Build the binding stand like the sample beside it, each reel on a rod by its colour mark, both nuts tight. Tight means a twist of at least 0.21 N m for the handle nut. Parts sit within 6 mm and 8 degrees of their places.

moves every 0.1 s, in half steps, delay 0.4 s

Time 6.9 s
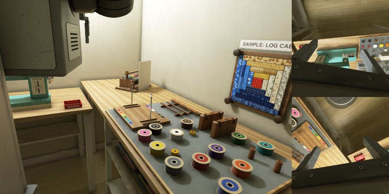C518 R423509436500600500401500485110e481415440 L309501447500600500401500485110e282422392

B569500499
B564500499
B559500499
B555500500
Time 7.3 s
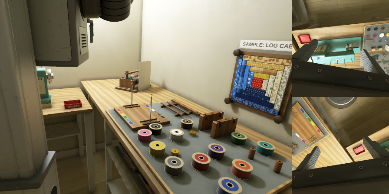C518 R419509466500600500401500485110e477415469 L304502477500600500401500485110e277422422

B548500500
B540500500
B531500499
B523500500
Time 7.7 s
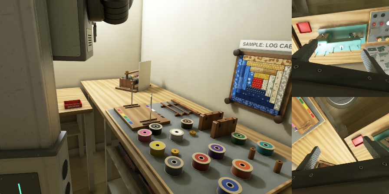C518 R415509493500600500401500486110e473415496 L301502505500600500401500486110e274422449

B514500500
B505500499
B500500494
B499500486
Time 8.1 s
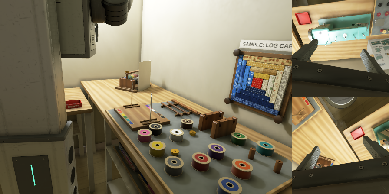C518 R413509511500600500401500486110e471415514 L298502523500600500401500486110e271422467

B500500477
L503500503 B500500468
R504502505 B500500459
L503500503 B500500451
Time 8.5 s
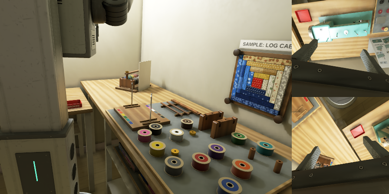C518 R413509514500600500401500486110e471415517 L298502526500600500401500486110e271422471

B500500445
R503498495 L503498497 B500500438
R503500497 B500500432
L503500501 B500500427
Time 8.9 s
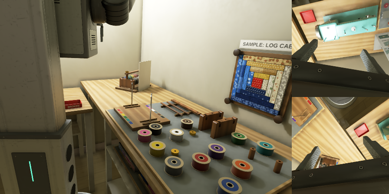C518 R423509512500600500400500497110e483415507 L310502537500600500400500497110e279422487

B500500423
B500500420
B500500418
L501498497 B500500415
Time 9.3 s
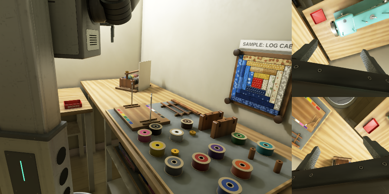C518 R440509506500600500401500515110e499415490 L334502551500600500401500515110e295422510

B500500415
B500500415
B500500418
B500500419
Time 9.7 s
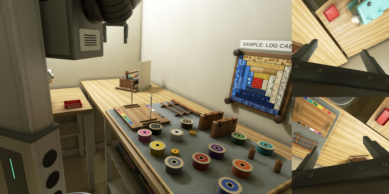C518 R458509497500600500406500535110e510415472 L363502563500600500406500535110e313422528

R499498498 B500500423
L497498499 B500500427
B500500433
B500500439
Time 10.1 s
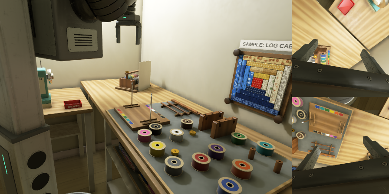C518 R478509478500600500420500560110e522415436 L405502568500600500420500560110e351422549

B500500445
R498500501 L496500501 B500500453
B500500460
B500500468
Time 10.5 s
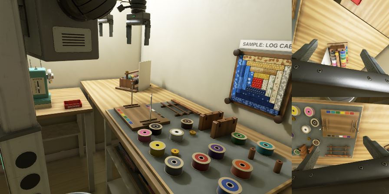C518 R488509463500600500432500574110e523415417 L433501564500600500432500574110e372422556

R499500503 B500500477
L498500501 B500500487
L496500501 B500500494
hold
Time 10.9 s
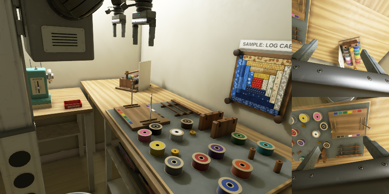C518 R493509450500600500444500583110e522415399 L454502558500600500444500583110e392422559

hold
R498500501
hold
hold
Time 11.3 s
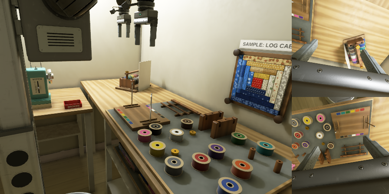C518 R495509446500600500448500585110e521415394 L460501556500600500448500585110e399422559

L500500500
hold
hold
hold
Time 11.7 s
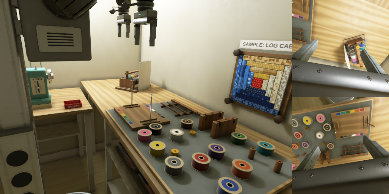C518 R494509446500600500448500585110e521415394 L460501556500600500448500585110e398422559

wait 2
L496500501500502500500
L491500505498504501500
L484500508497506499500
L476500510497510499500
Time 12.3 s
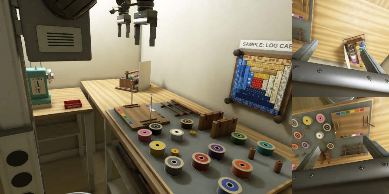C518 R494509446500600500448500585110e521415394 L460502556500600500448500585110e398422559

L470502512496514499500e468500505
L465502514494516500500e461500505
L460504513493520498500e454504507
L454506513492522496500e446508510
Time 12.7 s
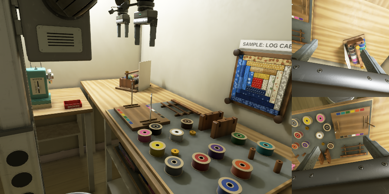C518 R494509446500600500448500585110e521415394 L458502557500600499450501587110e397422560

L450508515492526494500e442510509
L446510514489528493500e436514509
L442512511489532491500e434520510
L441516507488534489500e429526509
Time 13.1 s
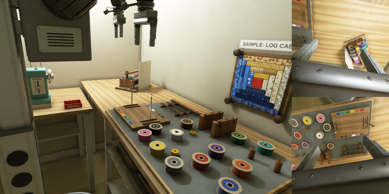C518 R494509446500600500448500585110e521415394 L449503560502600494464506593110e386424562

L442520505489536487500e427530508
L442522505490540482500e423536505
L446524501491542480500e423544505
L451530498492546475500e423552503
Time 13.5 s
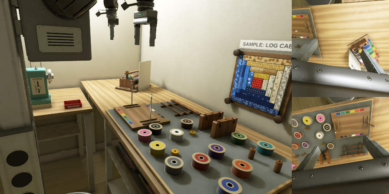C518 R494509446500600500448500585110e521415394 L439505562505599486483514597110e376426563

L459532497493548473500e427556503
L465536495495550468500e433566501
L474540492499552465500e439574501
L486544484502556461500e448584503
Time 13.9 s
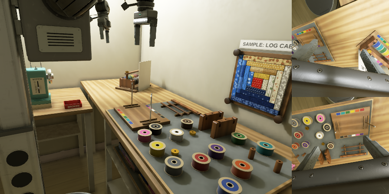C518 R494509446500600500448500585110e521415394 L426510563514596476518522596110e356437564

L499546477503560459500e460588505
L511548471506562456500e472592505
L525548462507566453500e486596509
L538544451511570450500e504596511
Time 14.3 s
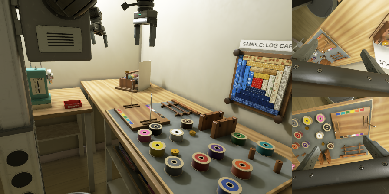C518 R494509446500600500448500585110e521415394 L421518561527590466556514581110e342452565

L550542441512574447500e519596513
L560536433515576444500e534596512
L574528424519582439500e554590518
L578520417521584436500e570580519
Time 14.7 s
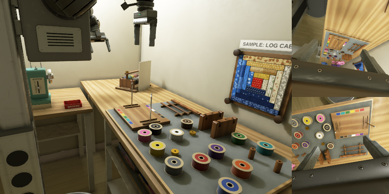C518 R494509446500600500448500585110e521415394 L424527555536583457584490553110e339467566

L579510414523584435500e580566517
L577504409524586435500e594556517
L574496407526586434500e604542515
L571490404528588433500e612528513
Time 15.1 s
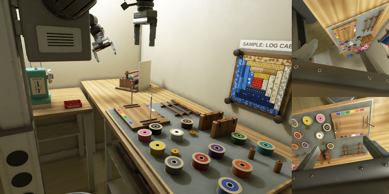C518 R494509446500600500448500585110e521415394 L437534541540573444587451500110e346486569

L563488405530588433500e615512510
L555484406530588433500e618496507
L544484411531588437500e617480503
L538484418532588439500e618464498
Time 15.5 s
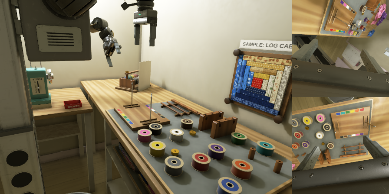C518 R494509446500600500448500585110e521415394 L453534523534566433540425447110e365498572

L529486425533588440500e616452493
L523488431531588443500e609444486
L516492442533586449500e603436480
L509494453533584453500e597428476
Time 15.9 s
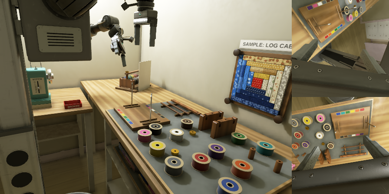C518 R494509446500600500448500585110e521415394 L463532504521569431466439429110e389498574

L505498465534582457500e588422473
L504500475531578462500e574418469
L503502484531576466500e566416465
L502500493530572471500e559420461
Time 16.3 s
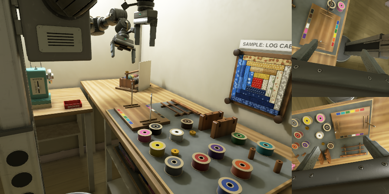C518 R494509446500600500448500585110e521415394 L468530490507580441408482465110e417483570

L500500500532568475500e552420459
L498502507531562479500e543422458
L500500513528558484500e537428458
L501498516527552487500e529434461
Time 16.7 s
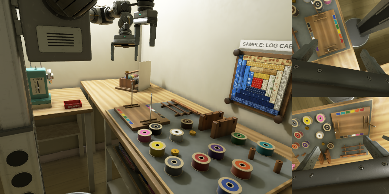C518 R494509446500600500448500585110e521415394 L469530486501591458402509518110e431466563

L502498518524548490500e525440460
L500498519523542492500e519446464
L503496520521536495500e516452467
L502496518518530496500e511460471
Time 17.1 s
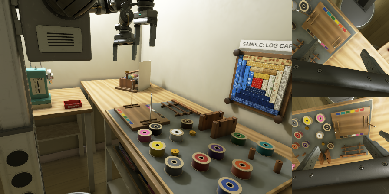C518 R494509446500600500448500585110e521415394 L469530488499597476417513554110e437455557

L501494516514524497500e507466477
L500496513512520498500e506474481
L499496511510514499500e505480484
L500498506506508500500e503488491
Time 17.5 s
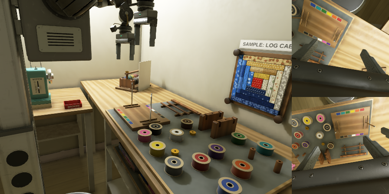C518 R494509446500600500448500585110e521415394 L469530492499600493438505579110e442442548

hold
hold
R527498499500510500460 L497484509500490500466
R556500498500520500460 L492468522500478500500
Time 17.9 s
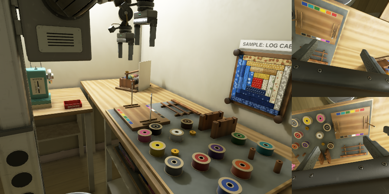C518 R494509446500600500448500585110e521415394 L469529494500600500447500585110e443437545

R583520495500528500460 L490462539500466500500
R595544495500532500500 L488468553500460500500e441470531
R602562497500534500460 L486476564500460500500e434466529
R601568498500536500460 L484480566500460500500e436476530
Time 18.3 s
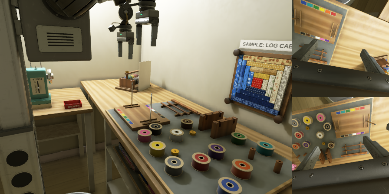C518 R498509446500600500451500587110e521415394 L469527496500600500444500583102e442437545

R598572497499536498471 L483484567500458500500e440494535
R594574496501534497500 L481488568500458500500e443504536
R594576496501534497500 L481492570500460500500e443500530
R592578497501534497500 L483496567500460500500e444490521
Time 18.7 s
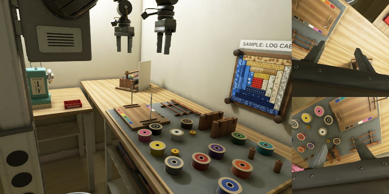C518 R517518446499600500472500596062e528423389 L466521506500600500424500565076e431431551

R592580497499536498500 L483498567500460500500e447494518
R592582497499536498500 L483500567500460500500e450504521
R588582498502536499500 L483506569501460502500
R584582499502534499500 L483510567501460502500
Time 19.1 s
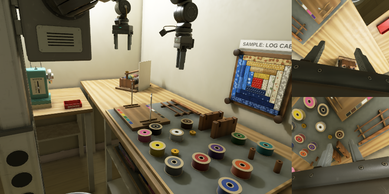C518 R536533445499600500496500600040e536436389 L463518520500600500408500540076e419430558

R583586497501534497500 L483518563500460500500
R582588498499534498500 L484524558502462499500
R576590500501534497500 L490528539502470499500
R568590500501532497500 L494526521500480500500
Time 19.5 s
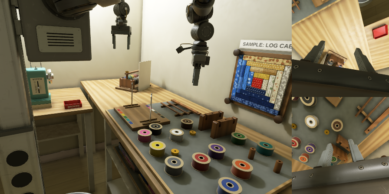C518 R554550444499600500521500598040e540449391 L459519534500600499401500512076e408431562

R549576500502526499500 L498516507500490500500
R528556501502526499500
R509530503501556497500
R503510501499594498500
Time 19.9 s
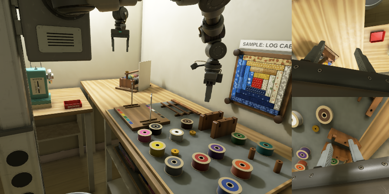C518 R572570444500600500546500589040e542470398 L456525545500600499401500487076e402437567

R500500500500614500500
R500500500500616500500
R500502500500618500500
R501500502500620500500
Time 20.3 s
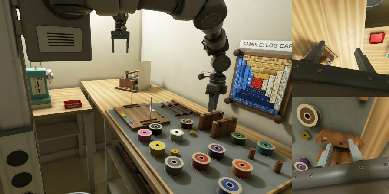C518 R576578444500600500577500563040e541479401 L456525545500600500401500485076e402438567

R498500501500620500500
R500498500500618500500
R500498500500618500500e499512496
R500500500500610500500
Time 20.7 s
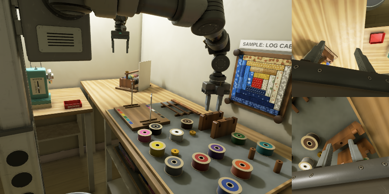C518 R576578444500600500600500497040e541483400 L456525545500600500401500485076e402438567

R500500500498572501500
hold
R500500500500504500500
hold
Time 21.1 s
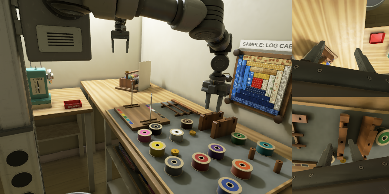C518 R576578444500600501565501424040e541487399 L456525545500600500401500485076e402438567

hold
R501518497
R503534495499500498500
R503540495
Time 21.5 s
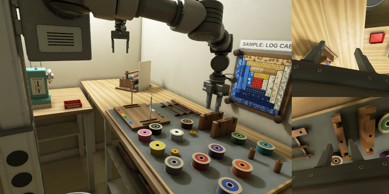C518 R576578444500600500546500411040e541488399 L456525545500600500401500485076e402438567

R501530497
R500518500
R500506500
hold
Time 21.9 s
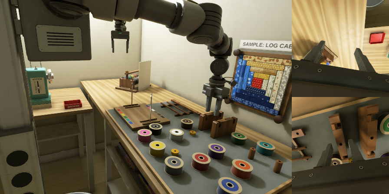C518 R576582443500600500546500411040e540490399 L456525545500600500401500485076e402438567

R500500500500500500460
hold
R500502500
hold
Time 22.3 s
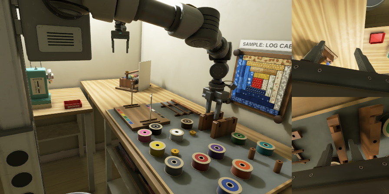C518 R576586443500600500546500411040e540493401 L456525545500600500401500485076e402438567

hold
hold
hold
hold
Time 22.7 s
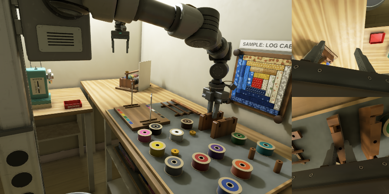C518 R576586443500600500546500411020e540493401 L456525545500600500401500485076e402438567

R489470506
R477438512e516448478
R451420525e518428479
R427424533e509422489
R410428545e501426504
R406436546e497428516
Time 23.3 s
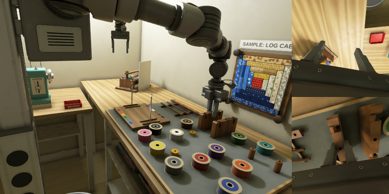C518 R575582444501600500546500411019e540492400 L456525545500600500401500485076e402438567

R403444550e493440523
R403446550e485444537
R401446550e482450540
R398450549e479460545
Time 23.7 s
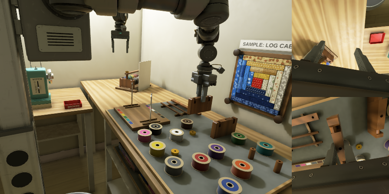C518 R558566452501600500546500411019e542473398 L456525545500600500401500485076e402437567

R399452551e473454551
R398454553e467452558
R399458551e465462558
R397458552e461468560
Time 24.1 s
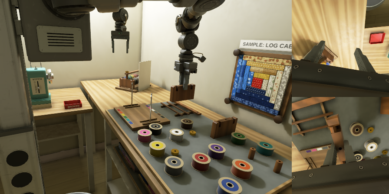C518 R541557460501600500546499411019e540465403 L456525545500600500401500485076e402438567

R397460552e452460565
R397464552e445458567
R395466552e442466566
R393472553
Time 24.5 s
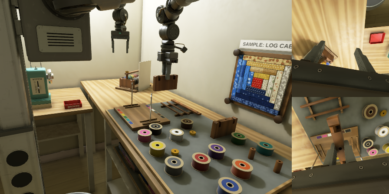C518 R520548471501600500546500411019e534457414 L456525545500600500401500485076e402438567

R396478554
R401490550
R426506538
R453518522
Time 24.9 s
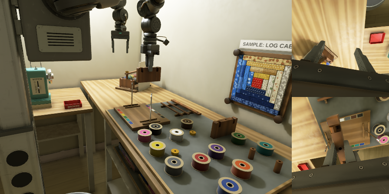C518 R496540483501600500546500411019e520448431 L456525545500600500401500485076e402438567

R480516509
hold
R502500499
hold
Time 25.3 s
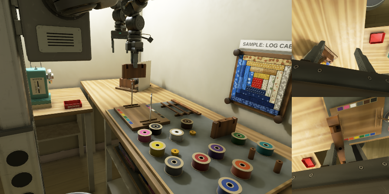C518 R481540491501600500546499411019e511449440 L456525545500600500401500485076e402438567

hold
R500502500
R502506499
R502510499
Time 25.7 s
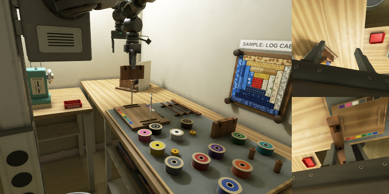C518 R479541491500600500546500411019e509451442 L456525545500600500401500485076e402438567

R502510499
R499512498
R499512498
R498512501
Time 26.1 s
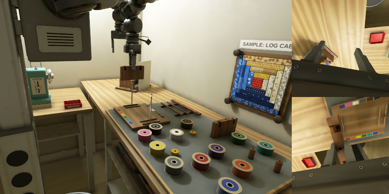C518 R480543491500600500546500411019e509452442 L456525545500600500401500485076e402438567

R500510500
R500510500
R499510498
R500510500
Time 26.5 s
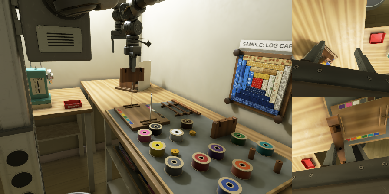C518 R480545491500600500546500411019e510453443 L456525545500600500401500485076e402438567

R500512500
R500512500
R499512498
R499510498
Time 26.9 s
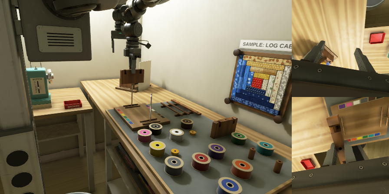C518 R480547491500600500546500411019e510455443 L456525545500600500401500485076e402438567

R499510498
R500508500
hold
hold
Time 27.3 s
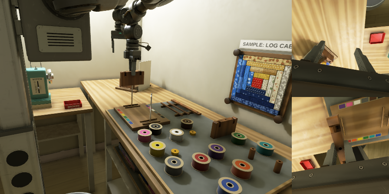C518 R480550491500600500546500411019e510457444 L456525545500600500401500485076e402438567

hold
R499530498
R499562498
R500590500
R501598502e496566512
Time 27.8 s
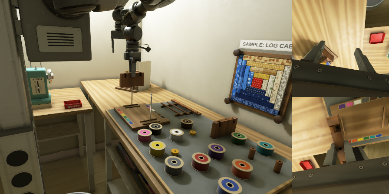C518 R480551491500600500546500411019e510458444 L456525545500600500401500485076e402438567

R500592500e491562511
R499578498e493556511
R500556500e493542504
R500540500e495532504
